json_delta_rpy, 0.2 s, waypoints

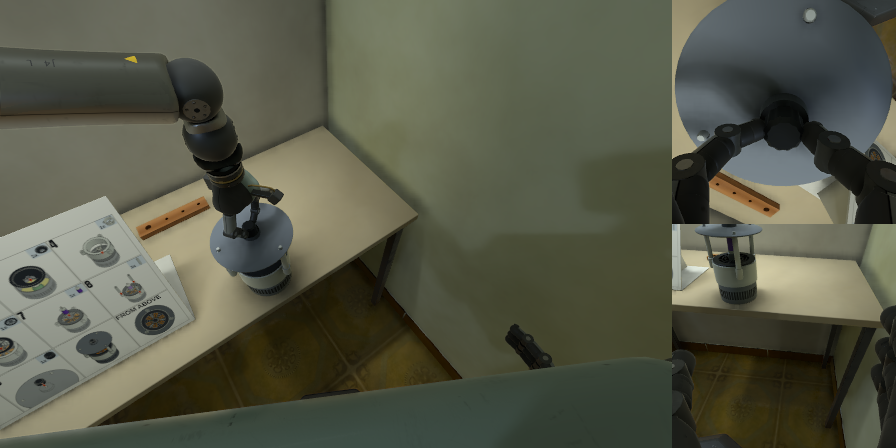R 180 -277 227, 80 55 -23, 58 -81 10, 126, tips 0 -75 145, 23 74 147, 0 74 147, -23 74 147. L 508 137 249, -1 0 -100, -90 43 1, 23, tips 0 21 144, 23 -97 134, 0 -19 146, -23 -94 136. Base. Camera 124 -8 775, 57 -6 -82, -11 -99 0

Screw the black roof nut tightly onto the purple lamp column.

{"right": {"position": {"x": 0.1, "y": -0.2, "z": -0.3}}, "left": {"position": {"x": 0.1, "y": -0.2, "z": 0.2}, "rotation": {"roll": -0.2, "pitch": 0.0, "yaw": -26.7}, "grip": 0.06, "thumb": {"thumb_x": 0.0, "thumb_y": -14.5, "thumb_z": -5.7}, "index": {"index_x": 0.0, "index_y": 6.6, "index_z": 5.1}, "middle": {"middle_x": 0.0, "middle_y": 23.6, "middle_z": -9.9}, "ring": {"ring_x": 0.0, "ring_y": 6.8, "ring_z": 4.4}}, "base": {"forward": -0.2, "left": 0.0, "turn_left": 0.0}}
